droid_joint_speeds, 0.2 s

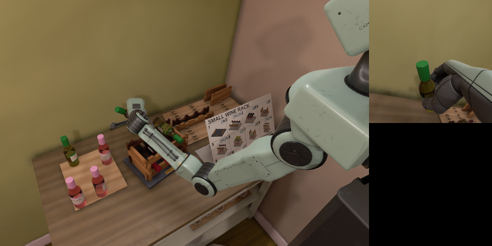R joints -31 24 87 -45 -63 53, 751 245 192, 46 -6 -88, 84 -28 46, 39, tips 19 28 148, 30 86 150, 8 85 149, -13 52 68. Torso joints 753. Base. Camera -141 429 1012, 63 -34 -70, -42 -91 6

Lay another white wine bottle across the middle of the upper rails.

[0.03, -0.15, 0.33, 0.24, 0.10, -0.90, 0.79, 0.000, 0.000, 0.000, 0.000, 0.000, 0.000, 0.000, 0.000, 0.000, 0.000, 0.000, 0.000, 0.000, 0.000, 0.000, 0.00]
